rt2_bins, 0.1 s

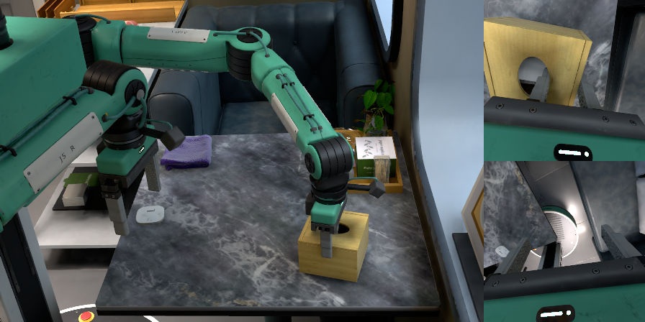R 448 -225 1090, 0 0 -100, 0 -100 0, 110. L 702 49 832, 0 0 -100, -4 -100 0, 40. Camera 908 -956 1683, -30 79 -53, 95 31 -8

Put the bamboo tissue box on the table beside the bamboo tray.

0 128 128 128 128 128 128 0 133 139 132 128 128 132 177
